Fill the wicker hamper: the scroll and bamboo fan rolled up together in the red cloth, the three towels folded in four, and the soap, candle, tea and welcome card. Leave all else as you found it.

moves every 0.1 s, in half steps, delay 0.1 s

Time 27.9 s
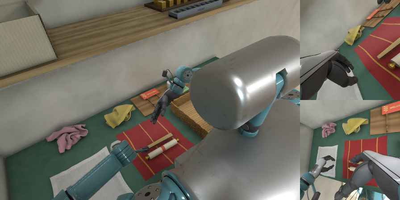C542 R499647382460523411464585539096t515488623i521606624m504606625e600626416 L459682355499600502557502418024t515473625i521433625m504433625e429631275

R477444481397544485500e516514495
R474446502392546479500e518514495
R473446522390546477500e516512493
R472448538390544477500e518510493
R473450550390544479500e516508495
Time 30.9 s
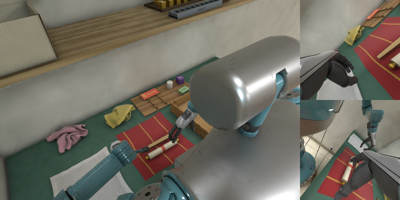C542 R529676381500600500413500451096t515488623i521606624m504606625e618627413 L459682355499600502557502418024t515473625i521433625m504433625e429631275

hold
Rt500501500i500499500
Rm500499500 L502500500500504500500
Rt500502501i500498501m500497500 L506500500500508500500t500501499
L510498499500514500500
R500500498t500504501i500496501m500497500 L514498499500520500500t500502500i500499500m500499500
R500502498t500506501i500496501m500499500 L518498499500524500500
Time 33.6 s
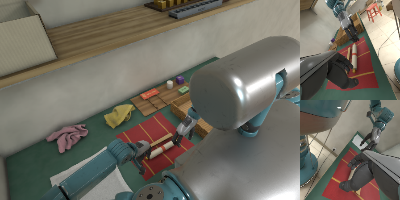C542 R530683377500600500416500446051t516513625i521579626m504579626e617631412 L485681352500600500448500415034t515478624i522428625m504428625e427623276

R502514494500496500500t500504500i500496500m500496500 L534514494500536500500
R503516492t500504500i500497500m500497500 L534520494500536500500
R503518492500498500500t500504500i500496500m500496500 L532526494500534500500
R503522492500498500500t500506499i500496499m500498499 L528532494500530500500
R502526496t501515497i500490498m500494498 L522536495498524500500
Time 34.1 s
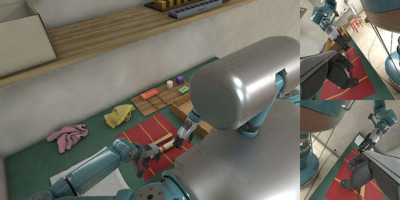C542 R531687375500600500417500444041t516518625i521574626m504574625e617632411 L493685351500600501426500433034t515478624i522428625m504428625e427625282

R500528498500498500500t500502500i501500500m500499500 L514536497500516500500
R500528498t500504499i500497500m500498500 L506534498500508500500e505510510
R500528498t499494501i500505501m500502501 L502532498e504508506
R502526500 L500526500
R502516500 L500516500
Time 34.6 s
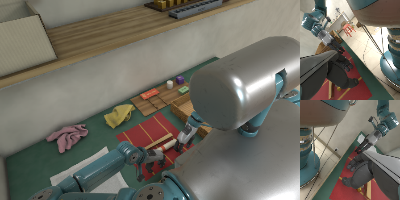C542 R531694374500600500418500443030t516525623i521569625m504571625e617636410 L496694350500600500417500443035t515478624i522428625m504428625e429628286

hold
L500500500
hold
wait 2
R498502500 L500504500
R498506500 L500506500
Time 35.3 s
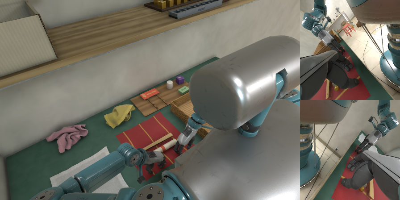C542 R531696374500600500418500443036t515522624i521572625m504572625e617636409 L496696350500600500418500443034t515478624i522428625m504428625e429629286

hold
Li500499500
Rm500501500 Lt501500500
hold
Rt500502500i500498500m500499500 Lt501498500i499501500m500501500
Rt500509499i500495499m500497500 L500504502t501492499i499504500m500502500
R498504498t501521495i500488497m500494498 L502504502t502483496i499510498m500505499
R496504498t503533489i499480494m500490497 L502504502t503470490i499518495m500509497
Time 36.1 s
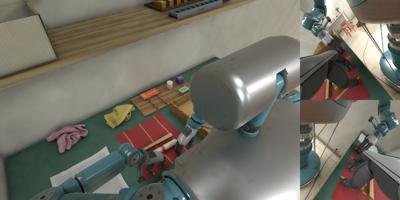C542 R531697374500600500418500443026t515527623i521567624m504569625e617637409 L496697350500600500418500443026t515473624i521431625m504431625e429630287

R496504496t504534486i499479493m500488496 L502504502t504466486i499523492m500512496
R496500496500500502500t503521491m500490497 L504502502t503476490m500511497
Rt501509497i500491497m500494499 L504500502500500498500t498518507i501491504m500496503
R496500498t499482508i501508504m500506504 L504498504t499516507i501493503m500494503
R496500498i501507503m500506504 Lt499516506i501494503m500496503
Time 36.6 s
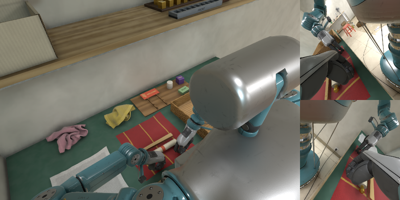C542 R530697373499600500418499443000t516547619i521557623m504558622e616637409 L497697351501600500418500443008t516462622i520440623m504438624e430630287

R496500498i500505503m500504503 L504500502t500504502i501495502m500499501
Rt499495502i500503502m500500501 L504502502502500500500t500493499i500501500m500502500
R498502498t500503500i499500500m499500500 L504502504t502480494i500510497m500506498
R498504498498500500500t501513497i500494498m500497499 L504504504t503469486i499517493m500510496
R496504498t503525490i499486494m500493497 L504502504t504471485i499519492m500511496
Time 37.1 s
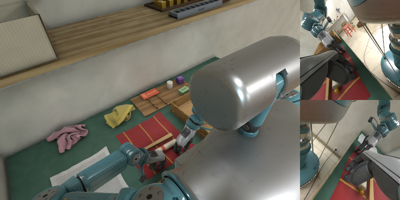C542 R529696373499600500418499443012t515535624i521561625m504562625e615637409 L498697351501600501418501443000t516455621i521443623m504440624e430630288

Rt504534483i499480491m501489495 L502500502t503481490i499514494
R496502496500500502500t503526485i499484492m500491496 L502500502t500513506i501495503m500496504
R496500498t500492504i501502502m500501503 L504500504t500510506i501498503m500499504
R496500498m500502504 L504500504t500506504i501499502
R496500498t501494504m500500503 L504502502500500498500t500499501i500501501m500503501
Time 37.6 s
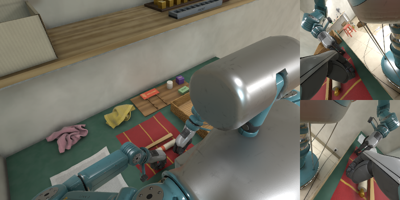C542 R528697372498600499418498443000t515544622i520556624m504555624e614638409 L499697352501600501418501443000t515459624i521444625m504445625e430631289

Rt501499502i501499501m500497501 Lt500496500i500503500m500505500
Rt501501501m500496500 Lt500495500i500504500m500505500
Rt501503501i500497501m500495500 Lt501494500i500504500m500505500
Rt501504500i500496500m500495500 Lt501494499i500504500m500505500
Rt501504500i500495500m500495500 Li500505500
